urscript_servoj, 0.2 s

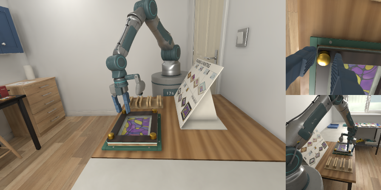R joints 30 46 93 8 43 -26, 554 -273 51, 2 9 -100, 18 98 10, 34. Torso joints 154. Base. Camera 1190 -93 352, -94 -13 -32, -11 99 -8
servoj([0.5201, 0.7946, 1.6290, 0.1382, 0.7442, -0.4459])
rq_move(160)
set_torso([0.154])
set_base([0.000, 0.000, 0.0000])

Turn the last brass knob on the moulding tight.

servoj([0.5174, 0.8049, 1.6082, 0.0920, 0.8018, -0.9033])
